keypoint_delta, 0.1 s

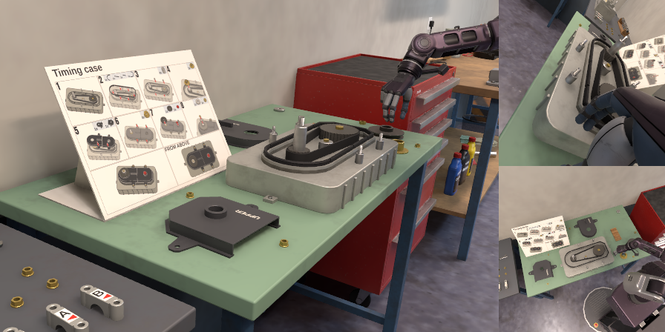R 415 341 1437, 0 100 -2, -73 -1 -69, 48, tips 13 9 104, 20 70 105, 6 70 105, -8 34 54, -18 33 49. Base. Camera 455, 2 33 94, 100 -7 0

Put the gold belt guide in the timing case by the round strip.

R522533538502500508495501502t500500500i500500500m500501500r500500500l501500501 B500500500
